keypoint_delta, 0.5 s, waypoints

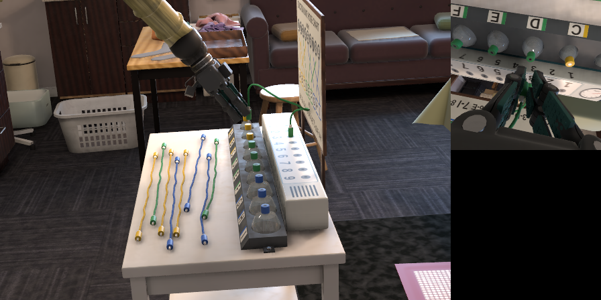R 6 558 1885, 57 82 -9, 14 1 99, 13. Base. Camera 1515, -2 33 94, 100 6 0

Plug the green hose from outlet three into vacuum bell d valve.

R504504502502500513498500487 B500500501
